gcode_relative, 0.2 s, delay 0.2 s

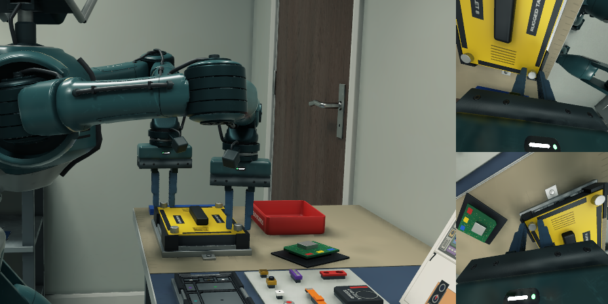R 421 -93 58, 0 -1 -100, -98 19 0, 23. L 300 106 58, 0 1 -100, -100 -5 -1, 23. Base. Camera 160 -1318 371, 19 97 -14, 98 -19 3

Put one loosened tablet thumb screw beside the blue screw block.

T1 G91 G1 X-0.2 Y0.1 Z-0.8 A0.1 B-0.3 C-25.3 S23.4
T2 G91 G1 X-0.1 Y-0.2 Z0.3 A0.5 B0.2 C-24.7 S22.5
